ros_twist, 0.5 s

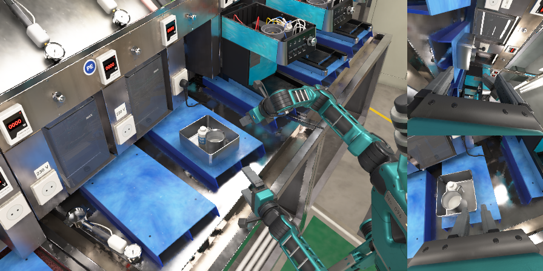R 429 -465 1024, 36 -56 -75, -85 -53 0, 28. L 488 -234 957, 25 -97 -4, 1 -3 100, 94. Camera 731 574 1893, -10 -75 -66, -99 16 -4

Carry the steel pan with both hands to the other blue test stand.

finished: true
